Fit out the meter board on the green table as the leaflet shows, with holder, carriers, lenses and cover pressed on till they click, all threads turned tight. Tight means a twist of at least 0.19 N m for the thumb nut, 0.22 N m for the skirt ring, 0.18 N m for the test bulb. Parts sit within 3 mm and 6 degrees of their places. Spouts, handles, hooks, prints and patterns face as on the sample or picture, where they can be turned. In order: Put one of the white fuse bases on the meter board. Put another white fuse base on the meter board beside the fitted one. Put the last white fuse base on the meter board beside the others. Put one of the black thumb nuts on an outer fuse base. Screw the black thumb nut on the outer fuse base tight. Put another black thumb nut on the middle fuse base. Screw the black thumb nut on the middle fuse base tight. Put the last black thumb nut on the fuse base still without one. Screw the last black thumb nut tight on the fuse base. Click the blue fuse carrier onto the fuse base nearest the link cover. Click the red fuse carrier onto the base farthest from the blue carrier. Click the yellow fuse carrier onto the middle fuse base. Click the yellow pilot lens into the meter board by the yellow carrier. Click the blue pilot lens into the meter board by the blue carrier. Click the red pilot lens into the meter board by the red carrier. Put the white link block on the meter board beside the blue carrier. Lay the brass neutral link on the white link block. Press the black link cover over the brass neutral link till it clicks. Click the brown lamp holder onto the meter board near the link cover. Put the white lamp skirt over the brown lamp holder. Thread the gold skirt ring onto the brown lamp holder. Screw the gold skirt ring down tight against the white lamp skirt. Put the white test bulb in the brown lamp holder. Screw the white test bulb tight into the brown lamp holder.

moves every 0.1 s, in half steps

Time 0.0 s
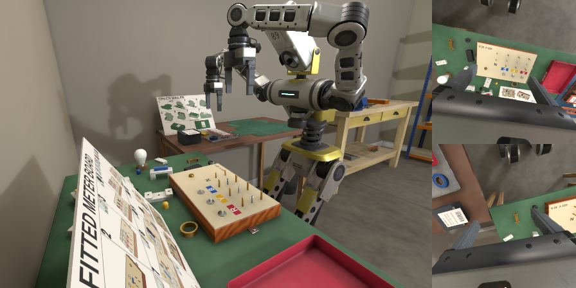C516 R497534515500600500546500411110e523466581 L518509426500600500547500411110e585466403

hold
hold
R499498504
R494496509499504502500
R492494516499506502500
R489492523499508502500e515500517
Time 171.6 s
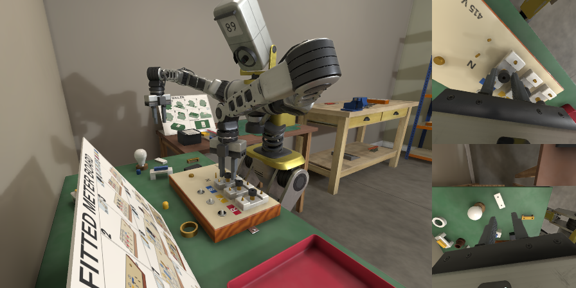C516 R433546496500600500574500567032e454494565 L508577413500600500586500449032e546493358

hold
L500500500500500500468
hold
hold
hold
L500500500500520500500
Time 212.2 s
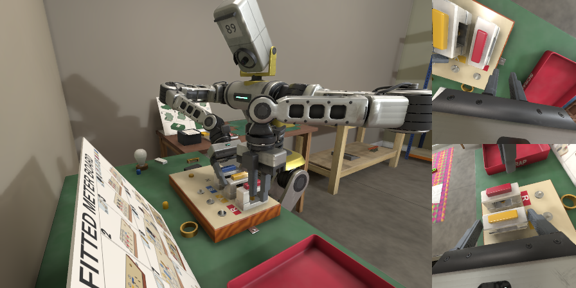C516 R517573398536569437413501451096e451511482 L525568367500600499563500423023e597514358

R500500500500500500460
R500500500500500500490
R500500500500500500490
R500498500500500500490
R500496500
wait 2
R500496500500500500510
R500496500500500500508
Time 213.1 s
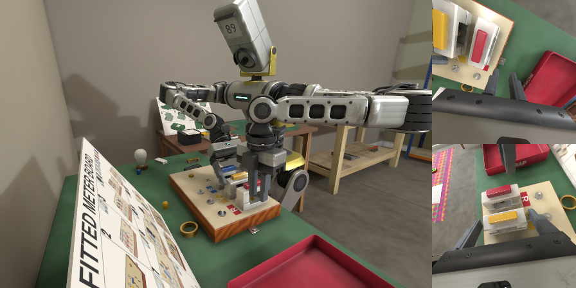C516 R517572397536569437413501451099e451511482 L525568367500600499563500423023e597514358

hold
hold
hold
hold
R500482500 L490482505500498500511
R499460501 L475464510
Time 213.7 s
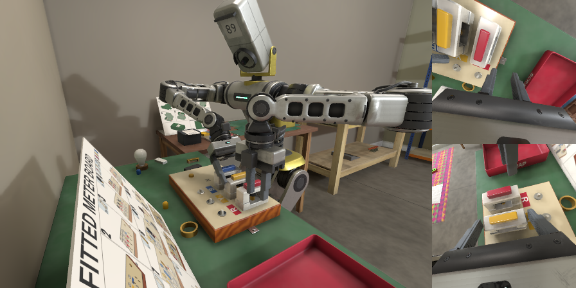C516 R517570397536569437413501451097e451510482 L523566367500600499564500423034e596514358

R492438509504502501500 L443464524500498500500
R484432521509504505500e504422520 L414478536500496500500
R463450547515508508500 L396496544
R443480575519510509500 L393506544500496500500
R431504589520510510500 L392514546e374458503
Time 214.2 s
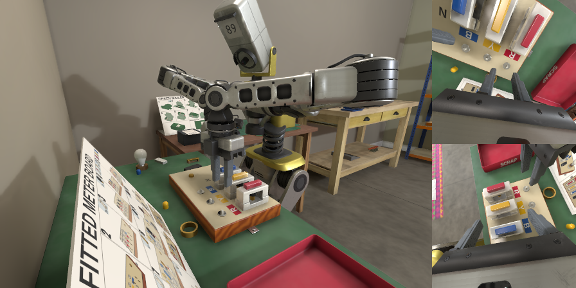C516 R507558409528578443410501457097e449494491 L500563377500600499566499425034e570501353

R429520592520510510500 L395518545501498501500e378468514
R430528590522510509500 L396522544501496501500e381482522
R430530590522510509500 L395526543e385494529
R431530589522510509500 L395532543499496501500
R437530583522510509500e492492563 L399536541
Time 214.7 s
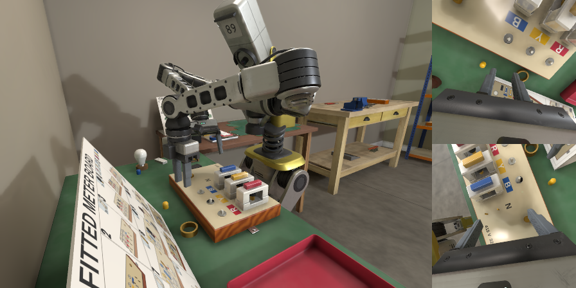C516 R489565433517589457406501466097e443491511 L472570389501600499568499427034e539496360

R452524562516508506500e497492545 L407550538
R470514540512504505500 L421562531501498501500
R485508519506502503500 L451562518
L481552507500498503500
L497532497499498501500
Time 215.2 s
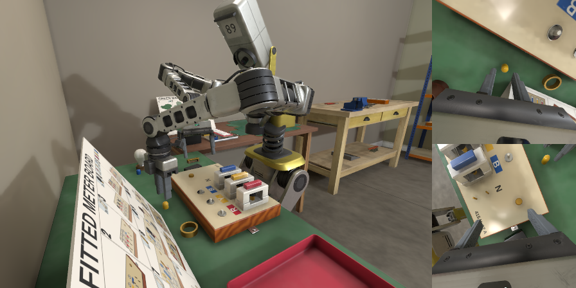C516 R483568441513592463405500469097e443490519 L458584395500600500570500428034e521504368

L500514497
hold
hold
L501500499
hold
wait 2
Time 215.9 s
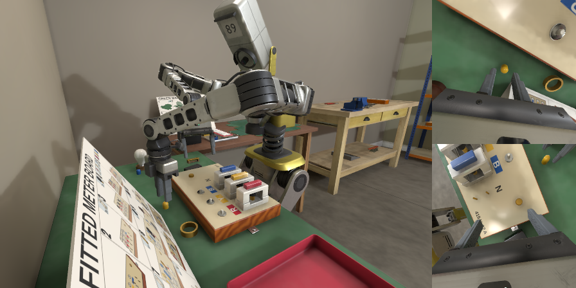C516 R484568441513592463405500469097e443490518 L458585395500600499570499428034e521505368

L501508499
L503518500501500501500
L503530500
L501534499
L500530500
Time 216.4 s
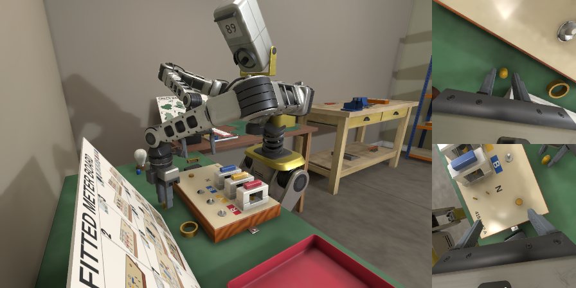C516 R484568441513592463405500469097e443490518 L459591394500600500570500428034e521508368

L500520500
L500510500
hold
hold
L500500500500500500466
hold
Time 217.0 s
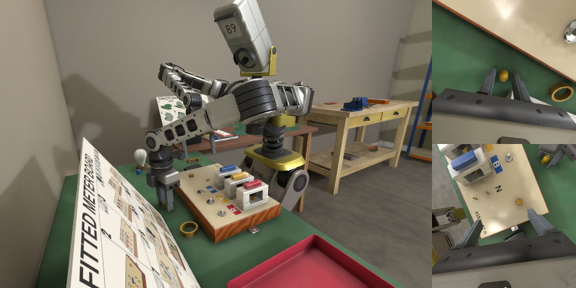C516 R484568441513592463405500469097e443490518 L459593395500600500570500428029e520510368

hold
hold
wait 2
L500480500
L504456498500502500500
L524432494500504500500
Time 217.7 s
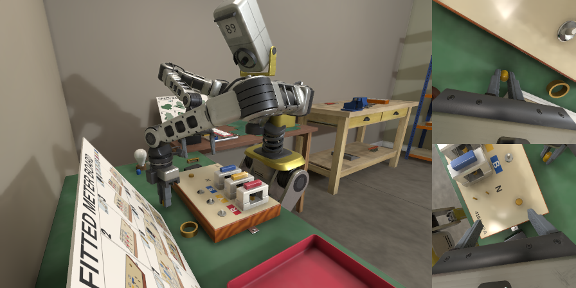C516 R484568441513592463405500469097e443490518 L459588394499600500570500428017e521507367

L548424489500504500500e550450475
L570428482500504500500
L585442480500506497500
L595454478501506499500
L598466478501504499500
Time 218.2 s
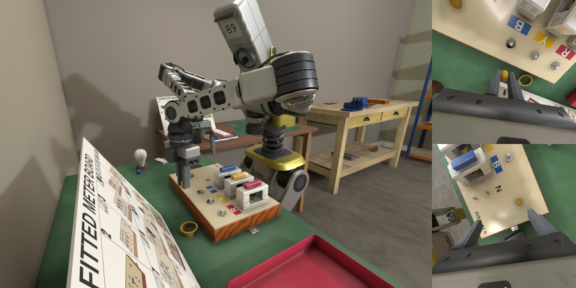C516 R484568441513592463405501469097e443490518 L477571390499600500566501425017e540497359

L595494478501504499500
L582520480499506499500
L552538487
L520542496
L503532500501500499500e496506499
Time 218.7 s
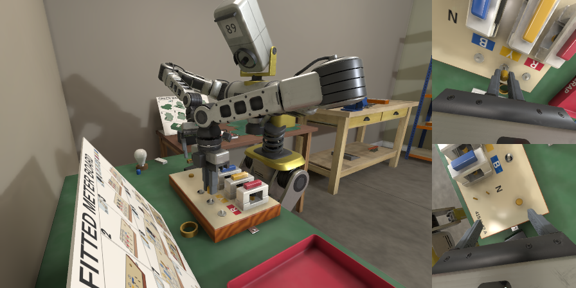C516 R484568441513592463405500469097e443490518 L494576386499600500564500423017e556501354

L500514500
L500502500
hold
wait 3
L499506499
L499510499499500499500
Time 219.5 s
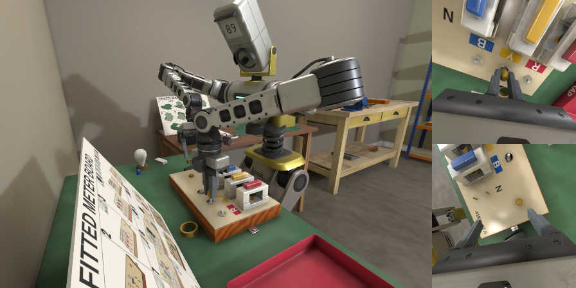C516 R484568441513592463405500469097e443490518 L494578386500600500564500423017e556501354

L500512500
L500512500
L500510500
L500510500
L500508500
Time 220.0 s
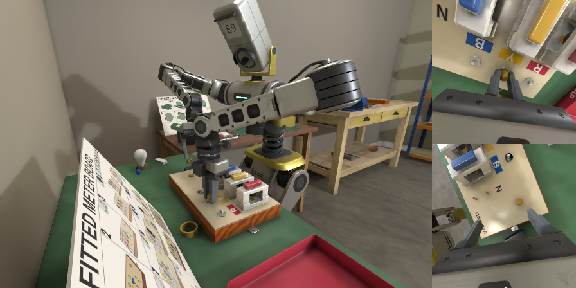C516 R484568441513592463405500469097e443490518 L494581386500600499564499423017e554502354

L500508500
hold
hold
R500500500 L500510500
L500516500
L500522500
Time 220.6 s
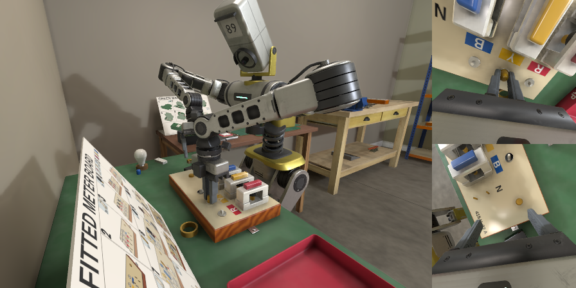C516 R484568441513592463405500469097e443490518 L494582386500600499564499423017e554503354

L500524500
L500526500
L500524500
L500518500
L500510500
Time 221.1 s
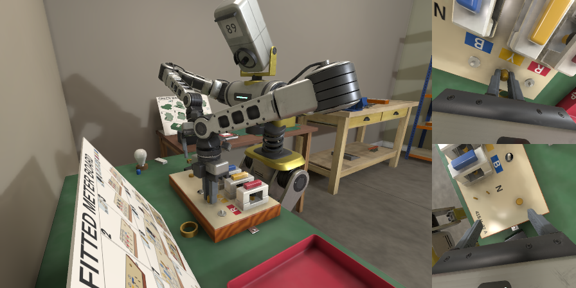C516 R484568441513592463405500469097e443490518 L494582386500600499564499423017e554503354

L500508500
hold
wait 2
L500504500
L500498500
hold
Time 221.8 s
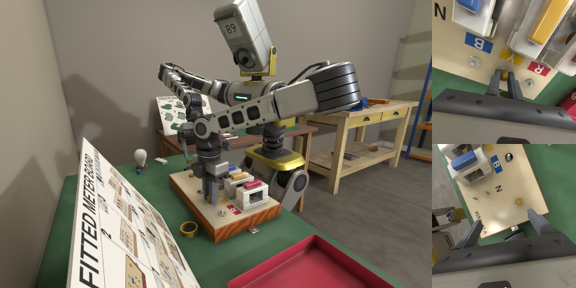C516 R484568441513592463405500469097e443490518 L494582386500600500564500423017e554503354

hold
L500498500500500500510
hold
hold
hold
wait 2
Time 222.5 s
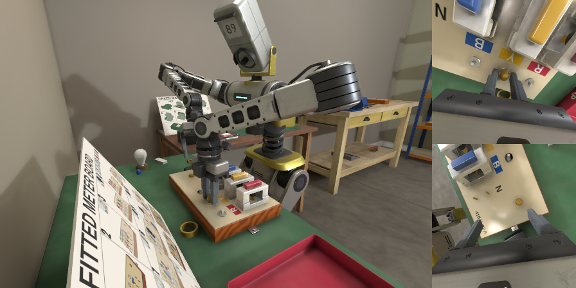C516 R484568441513592463405500469097e443490518 L494582386500600500564500423027e554503354

R496482502504502501500 L500480500
R488462505509506502500 L501456499
R458452514513510504500 L508430485e533476500
R429456525517512505500 L518420468e548476500
R410474529519512506500 L532430440e569492498
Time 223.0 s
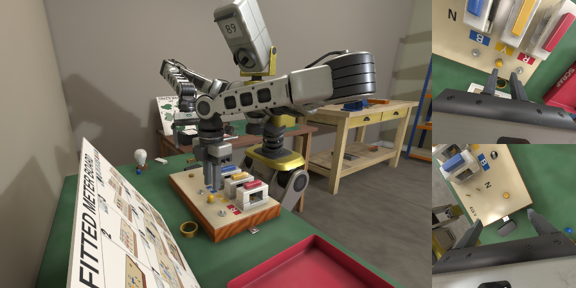C516 R473558444508596472403501476097e444485523 L497567381500600499564500423027e561499354

R410492529517512505500 L545450420e583510497
R428502524514510502500 L553466408e584520500
R453502517510506501500 L550474411
R478502507 L539484430
R493502502 L524492452
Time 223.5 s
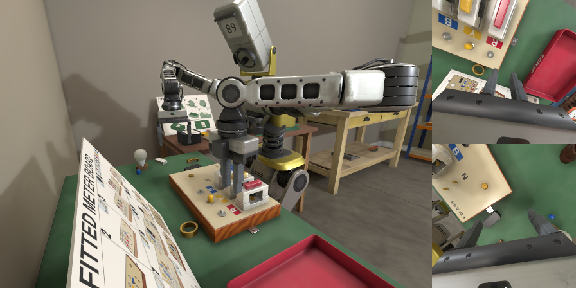C516 R459558449505598480402501482097e444486528 L509559360500600500564500423027e580503354

L512496478
L503498494
L500500500
L500500500500500500500
hold
B497500495
B492500485
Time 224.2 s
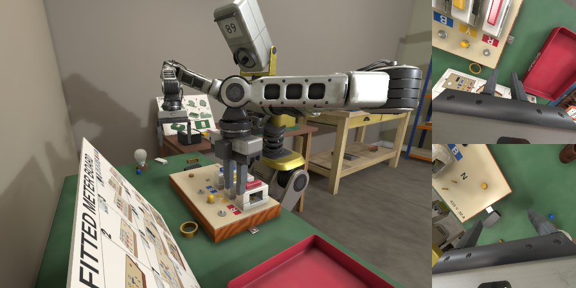C516 R459558449505598480402501482097e445486529 L509559359500600500563500423027e581504354

L500500500 B487500473
R500498503 L499500502 B482501462
B477501452
B472501443
B468502436
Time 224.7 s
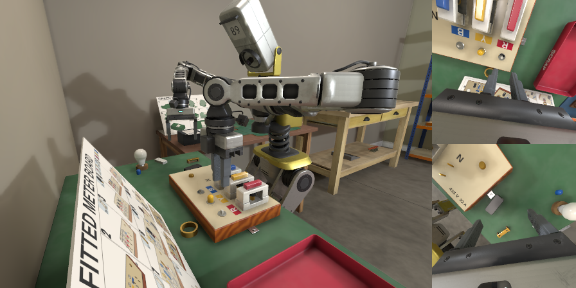C516 R465558468502598480400501497097e462486549 L501559370500600500551500414027e571504355

R501500503502502501500 B465502430
L500500500 B463503425
B462503421
B461503419
L500500500 B461503419
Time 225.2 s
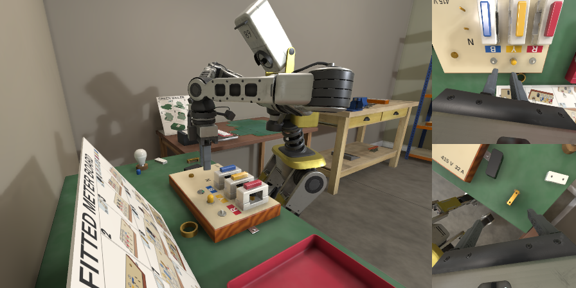C516 R483558499496598481403501525097e503486577 L490559396500600500525500403027e554504361

B461503421
B463503424
B466502429
B469502436
B472501444
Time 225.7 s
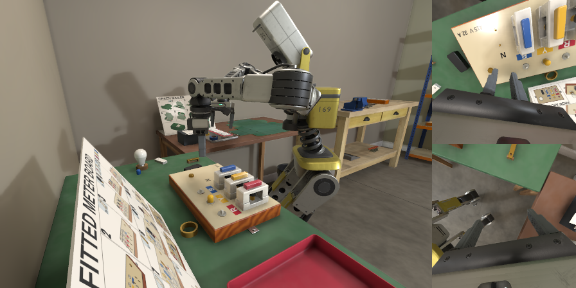C516 R508558524491598483414501551097e548486593 L487559422500600500498500400027e539504372

B477501452
R498500498 L500500498 B482501462
B487501472
B492500483
R500500498 L500500498 B497500494
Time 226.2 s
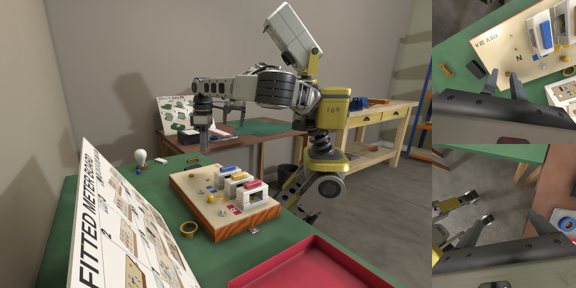C516 R522558532488598484421500561097e571486596 L489558434500600500485500401027e534504378

B500500504
B500500512
B500500518
L502500500 B500500525
R498500500500498500500 B500500531
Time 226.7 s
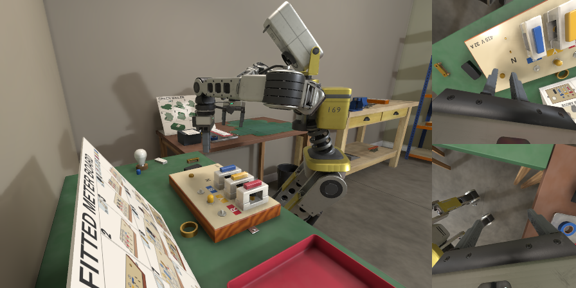C516 R520558528489598484418501557097e565486594 L491558428500600500490500400027e539504374

L500500498 B500500537
R500500498 B500500543
L500500498 B500500550
B499500556
B499500560
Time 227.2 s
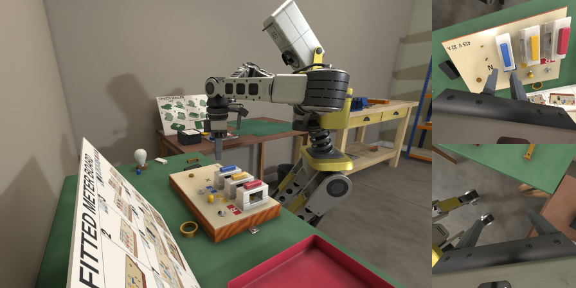C516 R514558512492598482409501542097e548486585 L503559409500600500507500400027e559504364

L502500500 B500500565
B500500569
B500500574
B500500577
B500500580
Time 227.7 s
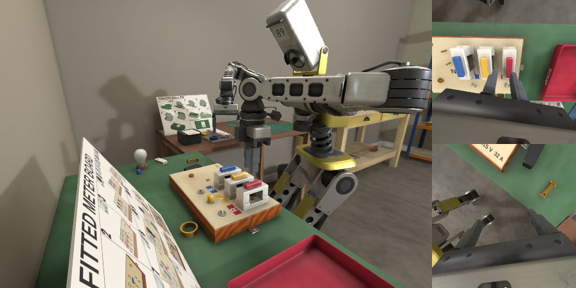C516 R510558487497598481401501517097e524486567 L526559385500600500533500405027e592504356

L501500498 B500500582
B500500584
R501500498 B500500586
B500500586
B500500587
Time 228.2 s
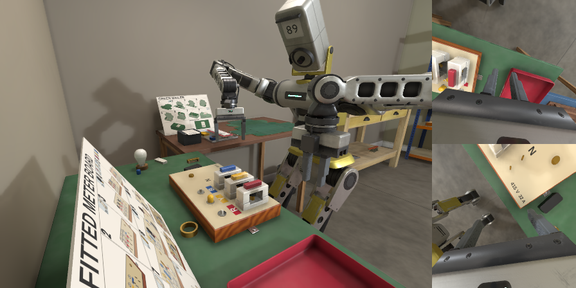C516 R515558457503598481401501486097e503486537 L561559365500600500560500420027e633505358

B500500586
B500500586
B500500584
B500500582
B500500579
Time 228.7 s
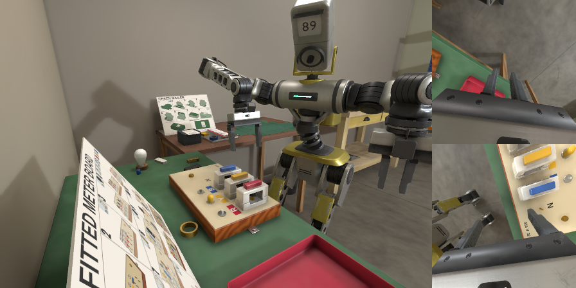C516 R528558430509598483410501456097e492486502 L601559356500600500582500443027e672505372

B500500577
B500500574
L498500501 B500500569
R498500501 B500500565
B500500560
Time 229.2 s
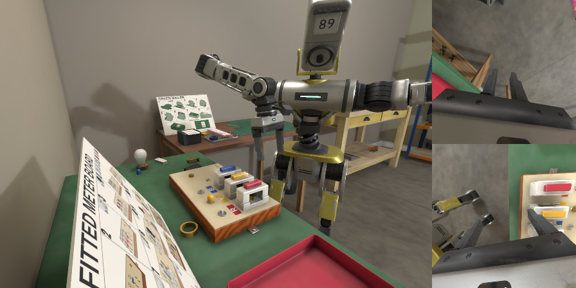C516 R546558411513598486425501434097e492486471 L635559360500600500594500466027e699505393

B500500555
B500500549
B500500543
B500500537
B500500531
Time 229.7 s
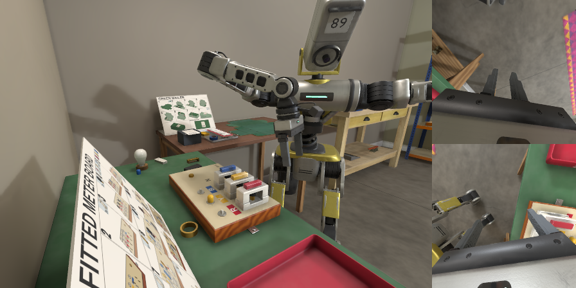C516 R560558401516598488438501422097e496486451 L657559366500600500599500483027e714505411

L498500498 B500500525
R498500500 B500500518
R498500502 B500500510
hold
hold
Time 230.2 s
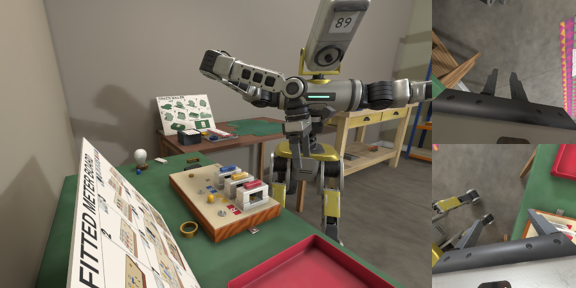C516 R564558399516598489442501418097e498486445 L664559369500600500599500489027e718504417

hold
hold
hold
B501500497
B504500490
B509500481
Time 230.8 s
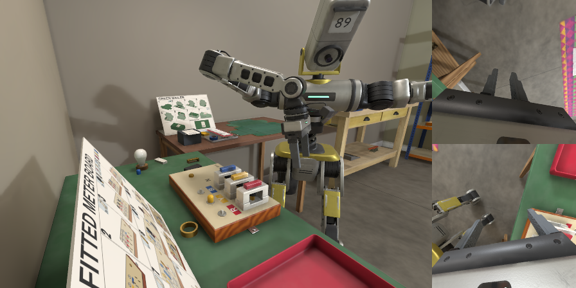C516 R563558399516598489441500419097e498486446 L662559368500600500599500488027e717504415

B513500471
L498500498 B517499461
R498500500 B521499452
B525499444
L498502498 B527499437
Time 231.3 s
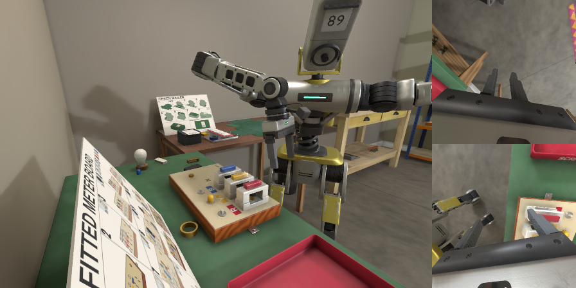C516 R547558398514598487430501429097e489486454 L640558352500600500596500473027e701504390

B530498431
R499500502 B532497426
B534497422
B535497419
B536498418
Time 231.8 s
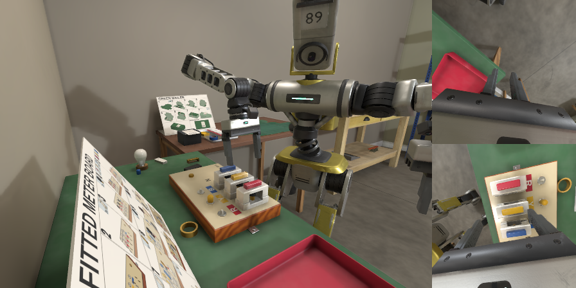C516 R518558402510598483413501451097e478486472 L595559333500600500585500448027e664504352

B536498418
B535497418
L498498501 B534497420
L498498501 B533498424
B531498429
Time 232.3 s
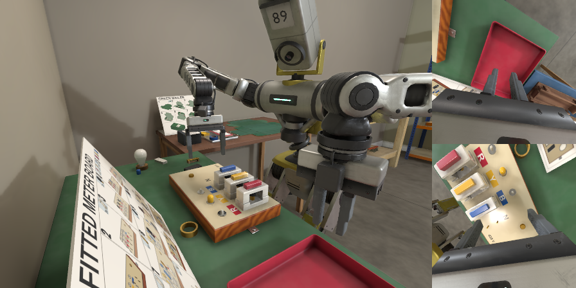C516 R489558416505598481402501478097e472486494 L542558326500600500566500425027e614504324

B529498435
R500500500 B526498441
B522499449
L503500500 B518499457
B514500466
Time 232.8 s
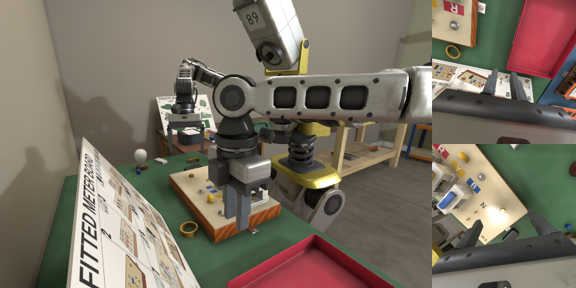C516 R472558430501598480400501499097e471486510 L505559331500600500549500413027e575504315

B511500475
R501500498 B506500485
L504500498
hold
hold
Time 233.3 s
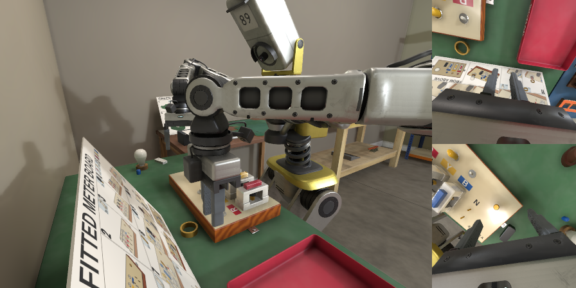C516 R469558433500598480400501504097e472486514 L498559334500600500545500411027e567504313

hold
hold
hold
R494484503503500499460
R484470509507498499460
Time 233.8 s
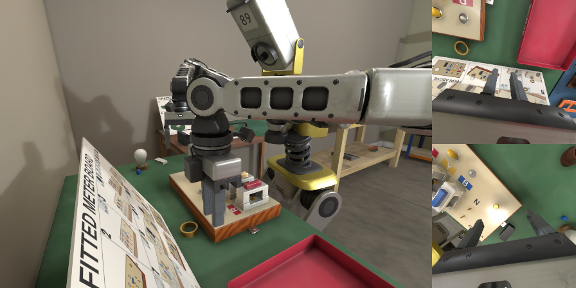C516 R468556434500598482400501504077e472486514 L497559333500600500545500411027e567504313

R454474521511496501460
R426492535513494501472
R411512542516496500500
R410524544519496499500
R411532542518494501500
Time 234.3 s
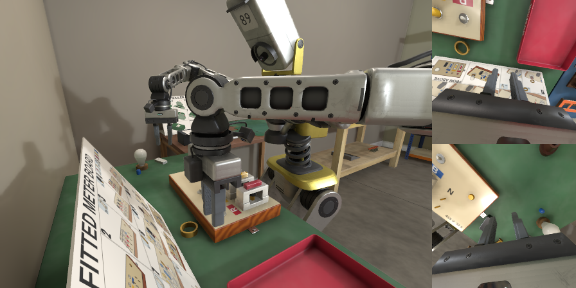C516 R448557443501600496400501500033e471488513 L497559333500600500545500411027e567504313

R411536542518494501500
R412540540517494502500e486520472
R413542541517494502500
R417548539517494502500
R420554538517494502500
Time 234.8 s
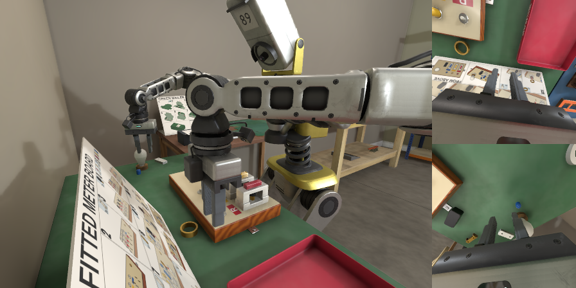C516 R425569454500599511400501494033e467495505 L497559333500600500545500411027e567504313

R432564533517494502500
R447570526514496503500
R470562513510498503500
R488546505505498503500
R498526499
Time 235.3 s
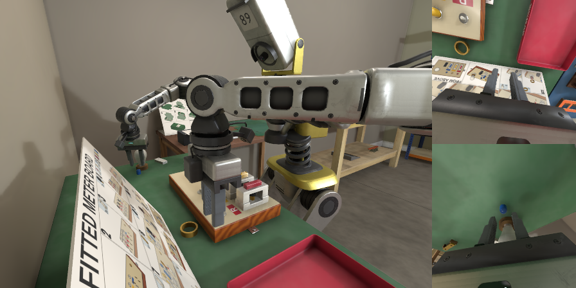C516 R415583459498598521400500491033e464506497 L497559333500600500545500411027e567504313

hold
R500502500
hold
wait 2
R500508500
R500518500
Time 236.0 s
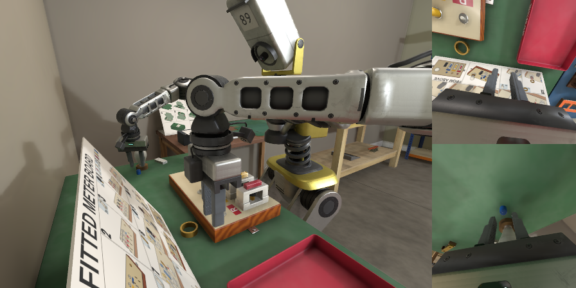C516 R415585459498598521400500491033e463507497 L498559333500600500545500411027e567504313

R500530500
R500532500
R500528500
R500520500
hold
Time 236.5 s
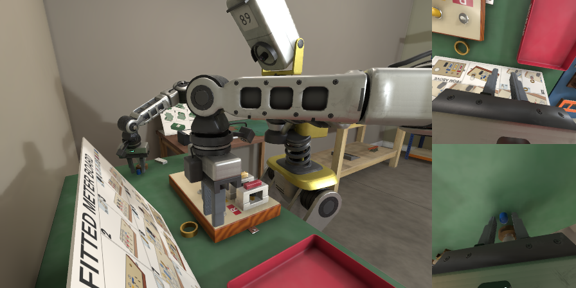C516 R415592459498598521400500491033e463511496 L497559333500600500545500411027e567504313

hold
R500500500
R500500500500500500466
hold
hold
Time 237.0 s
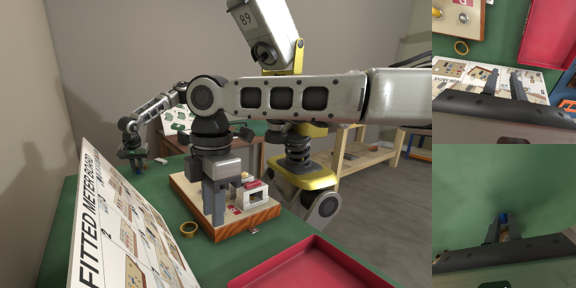C516 R415592459498598521400500491017e463511495 L497559333500600500545500411027e567504313

hold
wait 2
R501478498
R507456495
R530442475
R555440455501498498500e507448495
